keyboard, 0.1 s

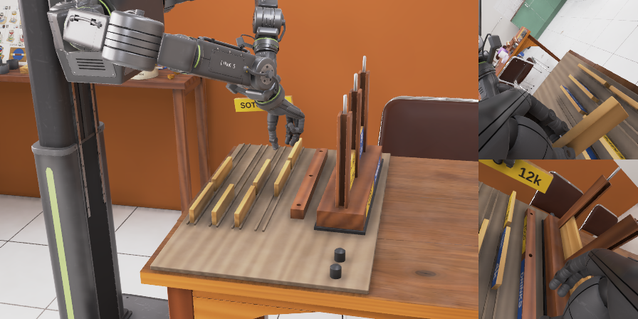R 79 536 1408, -3 100 -2, 75 4 66, 31, tips 13 18 104, 20 61 106, 5 61 105, -8 34 55, -18 33 50. L 40 500 1613, 12 99 -3, 30 -1 95, 6, tips 13 -27 105, 21 -45 106, 5 -46 105, -9 -35 47, -18 -35 43. Base. Camera 1479, -1 38 93, 100 3 0

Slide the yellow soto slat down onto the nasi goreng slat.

R> a8 f1 s3 q5 L> d6 r6 s11 k1 q4 l1 x6
